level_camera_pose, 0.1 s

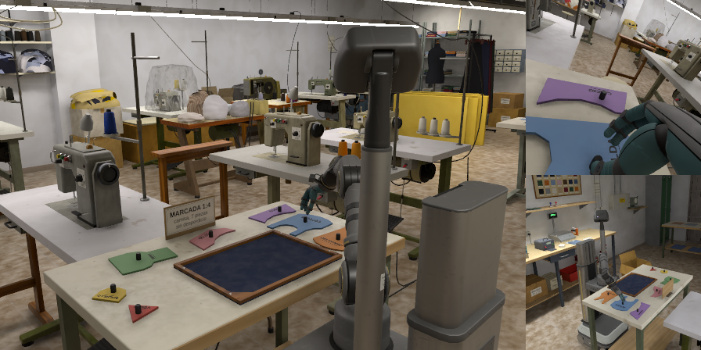R 145 537 1602, -36 93 -8, -22 0 97, 30, tips 13 18 105, 20 61 106, 5 60 105. Base. Camera 1428, 0 25 97, 100 1 0
R536634651464593492478500597030t500500500i500500500m500500500 B500500500

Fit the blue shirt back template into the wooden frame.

R536639650464593492478500597022t500503499i500496499m500497500
